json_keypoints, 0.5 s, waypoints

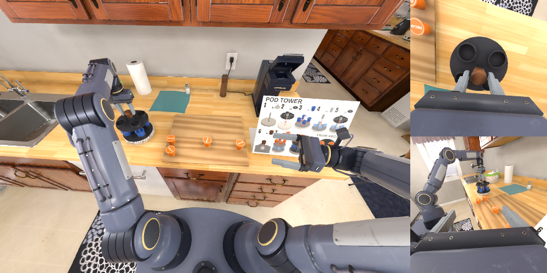R 332 -217 1163, 26 95 -18, 96 -28 -7, 110. L 565 447 1078, 0 0 -100, -15 99 0, 43. Base. Camera 49 6 1548, 63 5 -77, 8 -100 0
{"right": {"points": [300.9, -330.5, 1184.6, 270.2, -198.6, 1167.7, 394.7, -235.0, 1158.2]}, "left": {"points": [564.7, 446.6, 1197.8, 559.8, 478.0, 1077.8, 569.5, 415.5, 1077.7]}, "base": [0.0, 0.0, 0.000]}

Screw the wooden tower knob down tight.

{"right": {"points": [300.9, -330.4, 1184.6, 270.2, -198.6, 1167.6, 394.7, -234.8, 1158.3]}, "left": {"points": [564.0, 446.5, 1198.1, 560.2, 470.9, 1078.1, 567.4, 422.3, 1078.0]}}
